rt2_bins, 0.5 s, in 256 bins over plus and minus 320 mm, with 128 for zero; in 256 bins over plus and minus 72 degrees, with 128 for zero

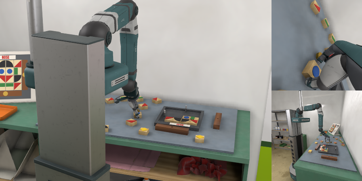R 555 102 31, 20 -27 -94, 81 58 0, 22, tips 15 21 124, 15 72 125, 7 44 67. Base. Camera -1081 -833 821, 82 47 -33, 51 -86 2

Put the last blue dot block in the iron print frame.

0 130 123 143 128 128 126 237 128 130 127 128 126 127 128 128 127 128 128 128
